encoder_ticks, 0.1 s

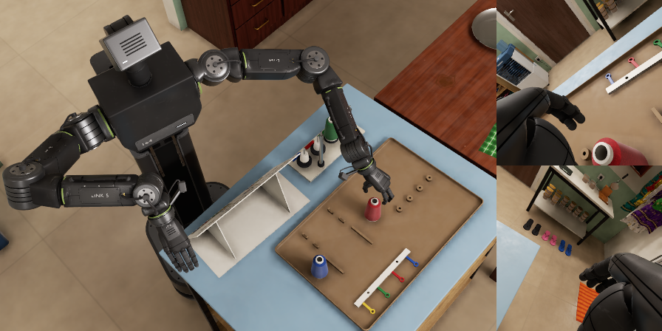R joints 130 38 -115 109 84 -67 72, 534 -118 470, 0 0 -100, 100 0 0, 81, tips 13 -10 103, 18 89 104, 3 90 105, -11 90 102, -24 88 86. L joints 55 71 -79 81 49 -39 56, 538 500 146, 0 -1 -100, -91 -42 0, 56, tips 12 -4 105, 20 -73 105, 6 -74 105, -8 -34 55, -18 -33 50. Torso joints 816. Base. Camera 1179 -143 1763, -51 18 -84, 49 86 -11
3528,2477,740,3288,3008,1281,2867,81,13,-10,103,18,89,104,3,90,105,-11,90,102,-24,88,86,2673,2856,1145,2968,2610,1605,2687,56,12,-4,105,20,-73,105,6,-74,105,-8,-34,55,-18,-33,50,816,0,0,2048

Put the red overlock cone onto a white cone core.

3527,2476,740,3287,3009,1281,2867,81,13,-10,103,18,89,104,3,90,105,-11,90,102,-24,88,86,2670,2855,1144,2967,2602,1608,2693,56,12,-5,105,20,-73,105,6,-74,105,-8,-34,55,-18,-33,50,816,0,0,2048
